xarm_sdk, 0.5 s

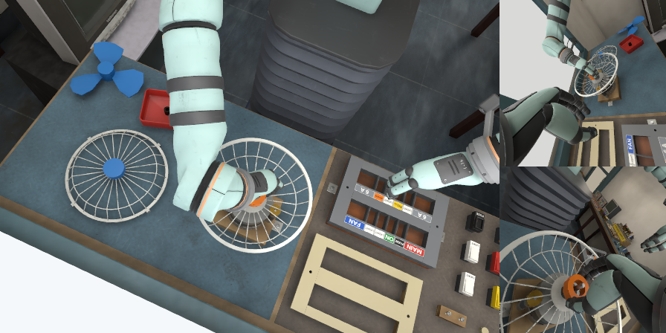R 514 -17 152, 0 1 -100, -70 72 0, 35, tips 13 16 104, 20 63 105, 5 62 105. L 435 203 252, 0 0 -100, -61 79 0, 22, tips 12 -22 105, 20 -57 106, 5 -57 105. Base. Camera 714 -15 756, -38 -5 -93, -38 92 11
right.set_servo_cartesian([513.8, -17.0, 151.6, 179.9, 0.3, -135.9])
right.set_gripper_position(365)
right.move_thumb(12.7, 15.5, 104.4)
right.move_index(19.7, 63.3, 105.1)
right.move_middle(5.3, 62.2, 105.0)
left.set_servo_cartesian([434.6, 203.2, 252.0, -179.9, 0.0, -142.1])
left.set_gripper_position(233)
left.move_thumb(12.4, -22.3, 104.6)
left.move_index(20.1, -56.8, 105.7)
left.move_middle(5.0, -57.2, 105.4)
base.move(0.0, 0.0, 0.0)

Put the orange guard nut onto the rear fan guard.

right.set_servo_cartesian([513.6, -18.4, 147.8, 180.0, 0.4, -135.9])
right.set_gripper_position(210)
right.move_thumb(15.8, 47.2, 94.4)
right.move_index(17.8, 47.4, 101.2)
right.move_middle(5.1, 47.7, 100.0)
left.set_servo_cartesian([434.8, 203.5, 251.8, -179.9, 0.0, -142.1])
left.set_gripper_position(234)
left.move_thumb(12.4, -22.2, 104.7)
left.move_index(20.1, -56.7, 105.7)
left.move_middle(5.1, -57.1, 105.4)
base.move(-0.1, 0.0, 0.0)
